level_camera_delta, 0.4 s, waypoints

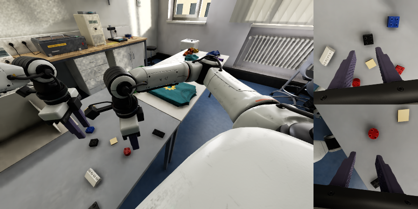R -87 381 218, -1 100 0, -29 -1 96, 45. L -305 368 257, 0 100 0, -15 0 99, 45. Base. Head -39 41. Camera 496, 0 66 75, 100 0 0

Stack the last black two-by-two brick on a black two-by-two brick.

R499499499500500500500 L499500498500500500500 B508500487
